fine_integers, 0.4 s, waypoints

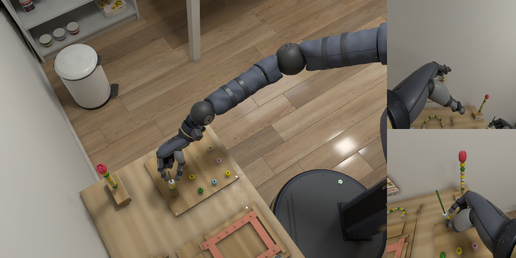R 699 9 125, -4 68 -73, 100 5 0, 9, tips 16 29 125, 16 62 126, 6 44 69, -10 41 61, -21 40 55. L 479 311 410, 75 -54 -38, -66 -62 -42, 96, tips 15 12 123, 21 -106 124, 4 -106 125, -13 -107 122, -28 -104 102. Base. Camera 595 351 1154, 3 -44 -90, -100 -2 -3
69901,881,12546,-17324,-18222,-6796,907,1558,2872,12480,1551,6201,12574,646,4358,6885,-1026,4073,6085,-2131,4011,5502,47894,31115,41036,21718,-13233,17048,9600,1502,1197,12309,2112,-10564,12424,399,-10618,12530,-1257,-10691,12154,-2815,-10436,10223,0,0,0

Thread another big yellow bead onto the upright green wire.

64855,-2819,6165,-20184,-15737,-8035,2558,1556,1815,12483,1550,7465,12579,648,4352,7309,-1014,4013,6550,-2155,3918,5870,47886,31073,41042,21721,-13236,17048,9600,1501,1195,12310,2112,-10563,12425,399,-10616,12531,-1257,-10692,12153,-2815,-10435,10223,-28,0,-3
